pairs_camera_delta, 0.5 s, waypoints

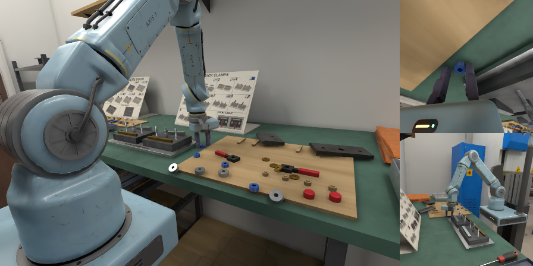R -2 42 768, 6 96 28, -89 18 -41, 30. Base. Camera 267, -6 -96 -28

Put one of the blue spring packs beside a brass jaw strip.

position x=+0 y=+0 z=+0 grip=-15 | base forward=+0 left=+0 turn_left=+0.0
